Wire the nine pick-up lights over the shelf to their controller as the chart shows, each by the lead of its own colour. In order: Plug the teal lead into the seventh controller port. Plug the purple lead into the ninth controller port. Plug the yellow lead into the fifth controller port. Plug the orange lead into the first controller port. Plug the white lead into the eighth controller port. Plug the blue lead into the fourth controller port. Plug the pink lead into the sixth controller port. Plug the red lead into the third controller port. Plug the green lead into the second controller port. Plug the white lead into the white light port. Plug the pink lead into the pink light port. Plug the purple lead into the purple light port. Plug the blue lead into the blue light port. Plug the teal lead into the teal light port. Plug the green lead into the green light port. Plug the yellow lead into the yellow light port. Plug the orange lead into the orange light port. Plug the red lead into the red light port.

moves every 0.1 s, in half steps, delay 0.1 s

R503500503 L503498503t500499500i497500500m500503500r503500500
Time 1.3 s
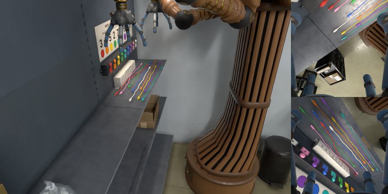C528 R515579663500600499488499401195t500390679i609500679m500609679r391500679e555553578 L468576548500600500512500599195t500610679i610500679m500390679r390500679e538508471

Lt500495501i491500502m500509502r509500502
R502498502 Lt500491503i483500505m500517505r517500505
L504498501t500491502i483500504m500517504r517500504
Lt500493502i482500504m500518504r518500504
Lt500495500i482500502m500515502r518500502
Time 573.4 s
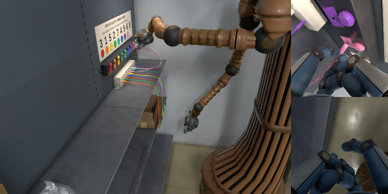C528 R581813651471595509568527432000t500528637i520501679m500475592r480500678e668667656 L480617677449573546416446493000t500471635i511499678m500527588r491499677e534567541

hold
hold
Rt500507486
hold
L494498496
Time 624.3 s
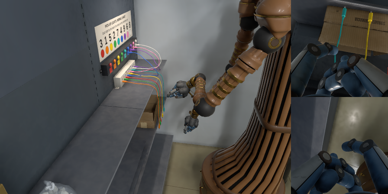C528 R581813651471595509568527432000t500528637i520501679m500476592r480500678e667667655 L538707628426561528532569435000t500472636i518500679m500526590r482500679e576660505

L501554497528480490500e542524493
Rt500506485 L501554497528480490500e540522494
L501550497526482491500e537518495
L501544497523484492500
L499534498517488494500
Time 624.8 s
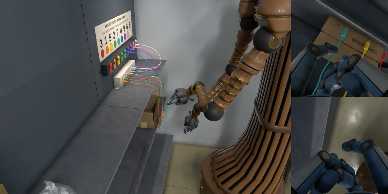C528 R581813651471595509568527432000t500528636i520501679m500475591r480500678e667667655 L538722628427562530551578463000t500472636i518500679m500526590r482500679e587666503

L501524497513492495500t500494487
L501510497
Rt500507486 L501502497502500499500t500494486
hold
hold
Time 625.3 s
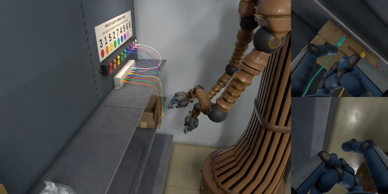C528 R581813651471595509568527432000t500527636i520501679m500475592r480500678e667667655 L538728628428561531556579475000t500472636i518500679m500526590r482500679e592668503

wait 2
L499496498
hold
Lt500494487
hold
Rt500507486 Lt500494486
hold
L492504503
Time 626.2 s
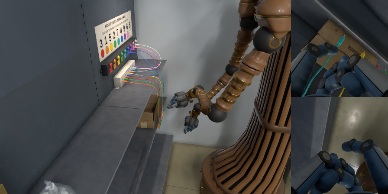C528 R581813651471595509568527432000t500528637i520501679m500476592r480500678e667667655 L538728628428561532556579475000t500472636i518500679m500526590r482500679e592668503

Rt500507485 L478514510503500501500
L467522516503500503500
L464526517503500503500
L467522514e475486524
L476516509t500494487e478488516
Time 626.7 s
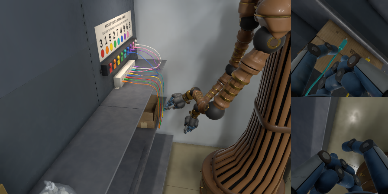C528 R581813651471595509568527432000t500528636i520501679m500476592r480500678e667667655 L530734632426559532555580476000t500472635i518500679m500526590r482500679e587665509

Rt500507486 L487510505e489492510
Lt500494486
hold
L501498497
Rt500506485
hold
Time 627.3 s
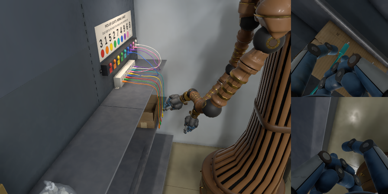C528 R581813651471595509568527432000t500528637i520501679m500476592r480500678e667667656 L527736633427560533555580476000t500472636i518500679m500526590r482500679e586664511

hold
L501500497
Lt500494487
hold
Rt500507486 Lt500494486
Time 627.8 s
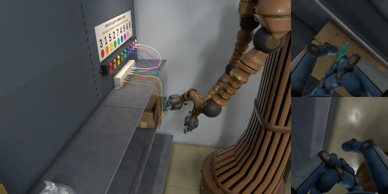C528 R581813651471595509568527432000t500527636i520501679m500475592r480500678e667667656 L527736633427560533555580476000t500472636i518500679m500526590r482500679e586664511

hold
Li493500499r508500498
Li491500497
Li490500496r509500497
Li490500496r509500496
Li490500496r510499496
Li490500495
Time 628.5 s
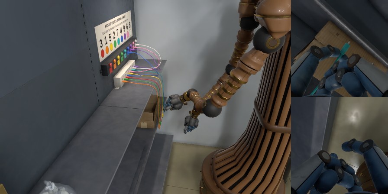C528 R581813651471595509568527432000t500528636i520501679m500475592r480500678e667667656 L527736633427560533555580476000t500472635i511500677m500526590r489500677e586664511

Li487500493r511499495
Rt500507486 Li486501491r513499493
Li485501490r515500490
Lt500494488
Rt500507485
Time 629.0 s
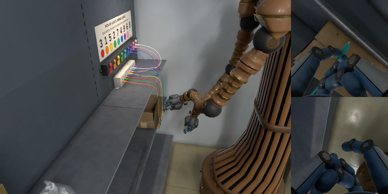C528 R581813651471595509568527432000t500528637i520501679m500476592r480500678e667667656 L527736633427560533555580476000t500472636i509500677m500526590r490499678e586664511

hold
hold
Lt500494486i507500501r493500501
hold
Rt500507486 Li507500501r493500501
Lt500494488i507500500r493500500
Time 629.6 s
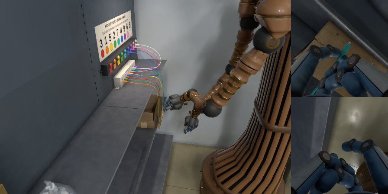C528 R581813651471595509568527432000t500528636i520501679m500476592r480500678e667667656 L527736633427560533555580476000t500472636i513500677m500526590r486500678e586664511

Li503500500r498500500
Li501500501
Rt500506485 Lr502500501
Lt500494486i499500501
hold
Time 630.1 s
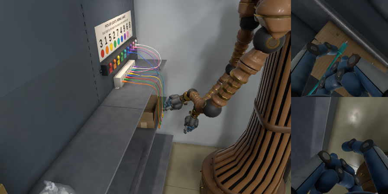C528 R581813651471595509568527432000t500528637i520501679m500476592r480500678e667667656 L527736633427560533555580476000t500472636i518500678m500526590r482500679e586664511

hold
hold
L504498499
Rt500507486 L506498498
hold
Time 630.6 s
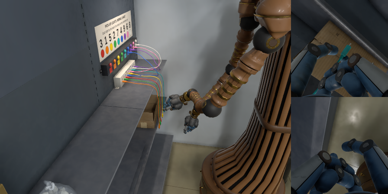C528 R581813651471595509568527432000t500527636i520501679m500475592r480500678e667667656 L528736633427560533555580476000t500472636i517500679m500526590r483500679e586664511

hold
Lt500494487
hold
Lt500494486
hold
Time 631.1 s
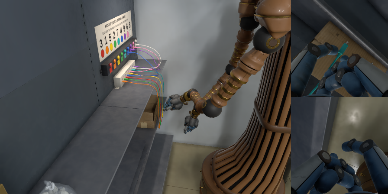C528 R581813651471595509568527432000t500528636i520501679m500475592r480500678e667667656 L528736633427560533555580476000t500472636i517500679m500526590r483500679e586664510

L501498497i491500498r509500497
hold
Rt500507486 Li490500497r510500497
Li489500495r510500496
Li487500493
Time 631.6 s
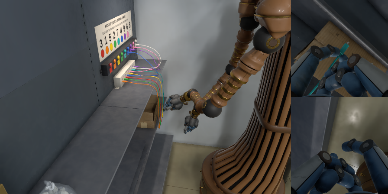C528 R581813651471595509568527432000t500528636i520501679m500476592r480500678e667667656 L528736633427560533555580476000t500472636i512500678m500526590r489500678e586664510

Rt500507485 Lt500494487i486499492r512501494
Lt500494486i485499490r514501492
Lr515502490
hold
hold
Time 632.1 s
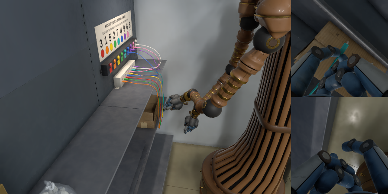C528 R581813651471595509568527432000t500528636i520501679m500476592r480500678e667667656 L528736633427560533555580476000t500472636i511500678m500526590r490500678e586664510

Rt500507486
hold
hold
L518480491500502500500
Rt500506485 L533460484496504501500
L534436483489506506500e500504477
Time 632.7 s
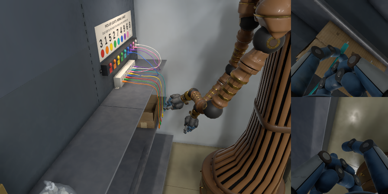C528 R581813651471595509568527432000t500528637i520501679m500476592r480500678e667667656 L531733632427560533555580475000t500472636i510500678m500526590r490500677e587665509

L528416488482512509500e482494485
L517406494474516511500e469484496
L510402499471516514500e458476507
L509400501471518514500e450472514
Rt500507486 L509400501471518513500e447468517
